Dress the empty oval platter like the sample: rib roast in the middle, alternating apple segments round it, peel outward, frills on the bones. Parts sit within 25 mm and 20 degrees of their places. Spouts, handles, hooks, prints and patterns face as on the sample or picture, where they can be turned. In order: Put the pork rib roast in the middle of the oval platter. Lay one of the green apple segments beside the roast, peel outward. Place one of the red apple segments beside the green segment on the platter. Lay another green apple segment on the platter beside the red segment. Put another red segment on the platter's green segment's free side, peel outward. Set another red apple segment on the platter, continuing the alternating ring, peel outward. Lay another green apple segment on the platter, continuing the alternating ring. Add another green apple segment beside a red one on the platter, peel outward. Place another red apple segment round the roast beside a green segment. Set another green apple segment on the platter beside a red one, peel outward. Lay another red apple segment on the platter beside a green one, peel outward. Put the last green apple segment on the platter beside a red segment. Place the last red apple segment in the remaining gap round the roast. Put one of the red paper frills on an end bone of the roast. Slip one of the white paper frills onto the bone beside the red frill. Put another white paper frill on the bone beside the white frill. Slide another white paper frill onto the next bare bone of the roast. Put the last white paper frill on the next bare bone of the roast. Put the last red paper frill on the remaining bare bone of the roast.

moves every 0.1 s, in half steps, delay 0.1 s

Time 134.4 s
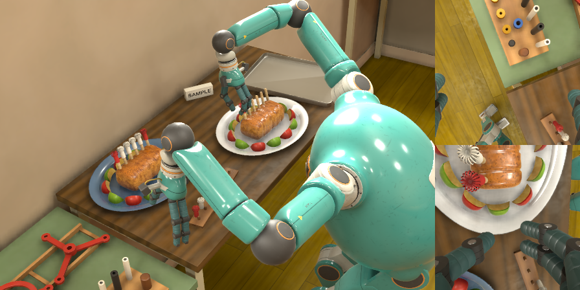C538 R499760630513599491577484439027t500477646i512522647m488521647e548698679 L457738489480598495448494585126t500575645i512426647m488426647e516717449

R470528375505500509500e431484419
R470528375505498509500e432488410
R470530377505498509500e437496404
R470534377505500509500e441502397
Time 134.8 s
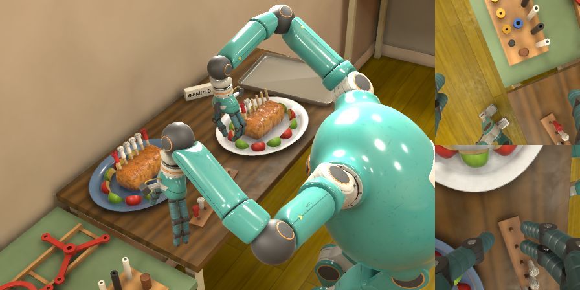C538 R492766603507600495578491439027t500477646i512522647m488521647e533696659 L457738489480598495448494585126t500575645i512426647m488426647e516717449

R471536381505500509500e448506395
R476536394504498507500e459510402
R479536412504498507500
R487532443
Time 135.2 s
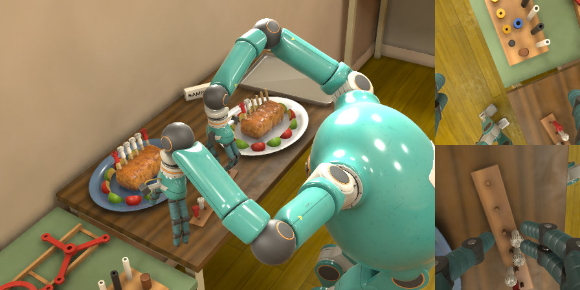C538 R486774579502600499579498439027t500477646i512522647m488521647e523698637 L457738489480598495448493585126t500575645i512426647m488426647e516717449

R494526475501500504500
R498514492
hold
hold
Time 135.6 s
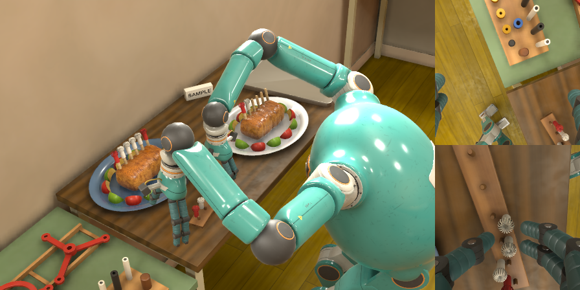C538 R485778573500600501579500439027t500477646i512522647m488521647e522700633 L457738489480598495448494585126t500575645i512426647m488426647e516717449

R501500502
hold
R499506504498500501500
R498512507
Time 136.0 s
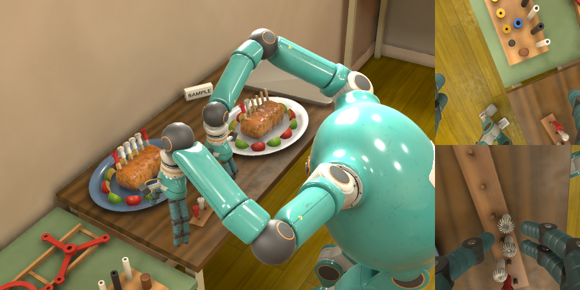C538 R485778573500600500579500439027t500477646i512522647m488521647e522700634 L457738489480598495448493585126t500575645i512426647m488426647e516717449

R497522505
R499532503
R500536500
R500534500t500505500i500495500m500495500
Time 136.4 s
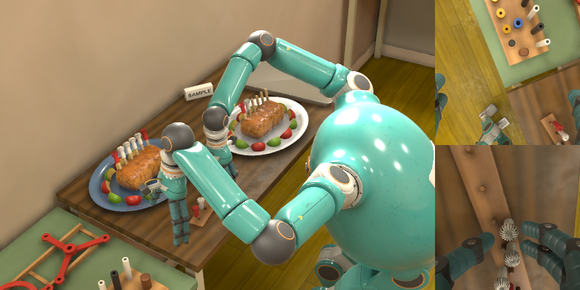C538 R484785574500600500579500439027t500477646i512522647m488521647e520703634 L457738489480598495448493585126t500575645i512426647m488426647e516717449

R500526500t500506500i500494500m500494500
R502518499t500506500i500494500
Rt500503499i500498499m500497499
R500502500t500505498i500496498m500495498
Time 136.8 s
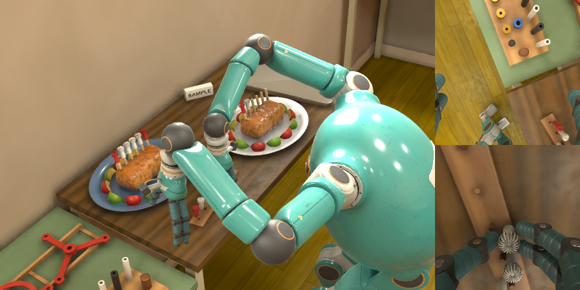C538 R484788574500600500579500439015t500483646i512516647m488516647e519704634 L457738489480598495448493585126t500575645i512426647m488426647e516717449

Rt500505500i500495500m500495500
hold
Rt500503501i500497501m500496501
Rt500505500i500495500m500495500
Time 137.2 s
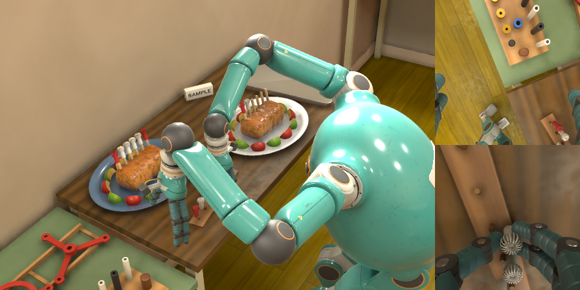C538 R484789574500600500579500439007t500488646i512512647m488511647e519704634 L457738489480598495448493585126t500575645i512426647m488426647e516717449

Rt500500499i500499500m500494500
Rt500503499i500497499m500497499
Rt500505498i500496498m500497498
Rt500506498i500497498m500498498
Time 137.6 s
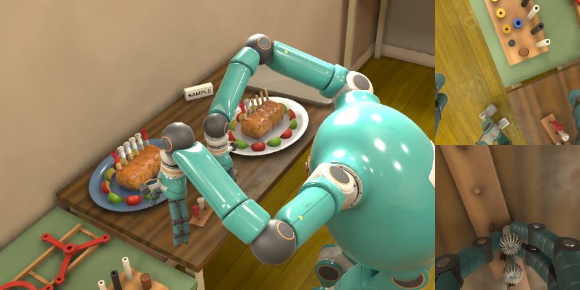C538 R484789574500600500579500439004t500489646i512511647m488509647e519704634 L457738489480598495448493585126t500575645i512426647m488426647e516717449

Rt500506498i500496499m500497499
Rm500496498
hold
hold
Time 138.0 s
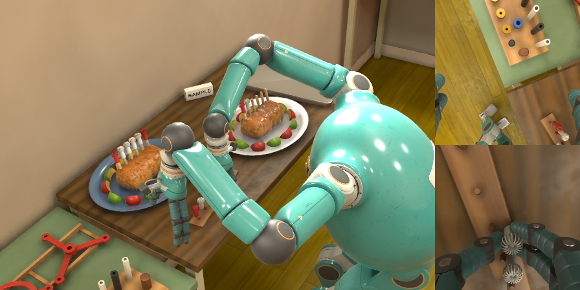C538 R484789574500600500579500439003t500490646i512510647m488509647e519704634 L457738489480598495448493585126t500575645i512426647m488426647e516717449

R500496500
R500490500
R500474500
R501456502
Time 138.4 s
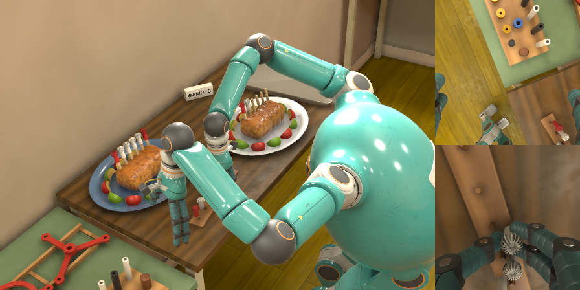C538 R484786574500600500579500439003t500490646i512510647m488509646e520703634 L457738489480598495448493585126t500575645i512426647m488426647e516717449

R505438515
R508424533
R518424564499500498500
R527434592496500495500
